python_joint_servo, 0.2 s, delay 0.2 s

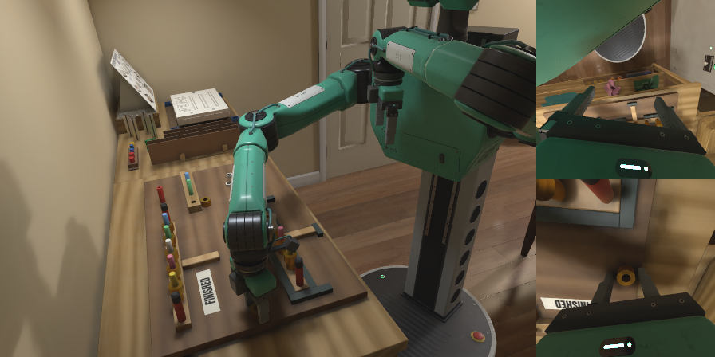R joints 83 6 -93 57 -94 83 -122, 718 6 41, 1 1 -100, 11 99 1, 46. L joints 113 7 -76 129 119 -88 82, 247 -36 294, -1 0 -100, 67 74 -1, 110. Torso joints 623. Base. Camera 1006 483 678, -51 -70 -50, -78 62 -8
right.servo_j([1.455, 0.102, -1.620, 0.995, -1.641, 1.446, -2.129])
right.gripper.move(0.046)
left.servo_j([1.978, 0.128, -1.324, 2.245, 2.071, -1.534, 1.428])
left.gripper.move(0.110)
torso.move(0.623)
base.move(0.000, 0.000, 0.000)

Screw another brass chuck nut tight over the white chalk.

right.servo_j([1.454, 0.100, -1.622, 0.992, -1.641, 1.449, -2.129])
right.gripper.move(0.020)
